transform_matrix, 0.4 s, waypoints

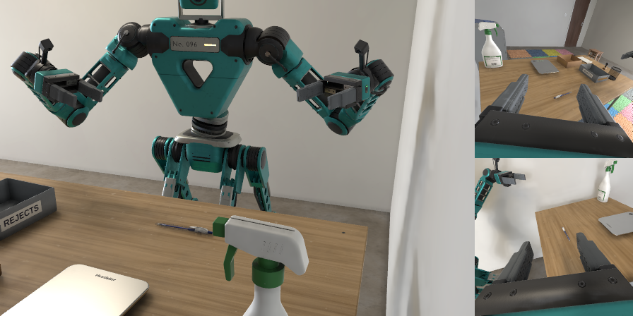R 455 -135 252, 19 94 -28, 98 -18 4, 74. L 384 412 277, 81 -56 -15, -57 -82 1, 83. Camera 1391 560 481, -90 -29 -33, -31 95 1
right matrix: 0.018 0.982 0.186 0.455 0.284 -0.183 0.941 -0.135 0.959 0.036 -0.282 0.252; gripper: 0.074
left matrix: 0.129 -0.567 0.814 0.384 -0.082 -0.824 -0.561 0.412 0.988 0.006 -0.153 0.277; gripper: 0.083

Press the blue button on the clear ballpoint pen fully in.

right matrix: 0.099 0.960 0.264 0.483 0.369 -0.282 0.886 -0.061 0.924 0.010 -0.382 0.204; gripper: 0.016
left matrix: 0.277 -0.453 0.848 0.435 -0.106 -0.891 -0.442 0.366 0.955 0.033 -0.295 0.215; gripper: 0.025
